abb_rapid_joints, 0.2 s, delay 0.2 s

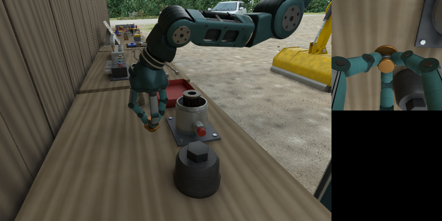R joints -62 26 70 -24 -64 -141, 349 425 101, -1 -1 -100, -89 -46 1, 15, tips 0 -18 151, 14 8 152, -12 7 152. Torso joints 845. Base. Camera 13 728 364, 60 -65 -47, -74 -67 -3
MoveAbsJ [-62.2,26.0,70.4,-23.6,-64.4,-141.4], vmax, fine, tool0;
g_MoveTo 15.4;
Set_thumb [0.0,-17.7,151.1];
Set_index [13.7,7.9,152.3];
Set_middle [-12.5,7.2,152.5];
Set_torso [845.0];
Set_base [0.0,0.0,0.0];

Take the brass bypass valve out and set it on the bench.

MoveAbsJ [-62.2,27.5,54.6,-27.9,-51.0,-133.7], vmax, fine, tool0;
g_MoveTo 0.7;
Set_thumb [0.0,-7.8,146.3];
Set_index [-2.8,-0.8,143.3];
Set_middle [4.1,-1.5,142.9];
Set_base [0.1,0.0,0.0];
